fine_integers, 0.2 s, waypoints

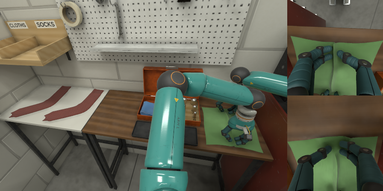R 652 -74 17, 11 -4 -99, -7 -100 3, 18, tips 0 -17 143, 12 18 145, -12 18 145. L 459 -56 15, 0 -2 -100, 7 100 -2, 10, tips 0 13 142, 12 -15 144, -12 -14 144. Base. Camera 8 232 596, 78 17 -61, 16 -98 -7
65175,-7375,1660,30997,-1061,1766,1817,0,-1707,14321,1151,1836,14532,-1152,1805,14507,45911,-5642,1492,1161,31386,-324,1039,0,1272,14162,1152,-1548,14385,-1152,-1406,14388,0,0,0

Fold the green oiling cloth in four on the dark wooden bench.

65179,-7339,1494,30995,-1051,1763,0,0,-307,13721,1151,636,14132,-1151,505,14107,45927,-5651,1480,1166,31380,-324,0,0,372,13862,1151,-648,14185,-1152,-506,14188,0,19,1
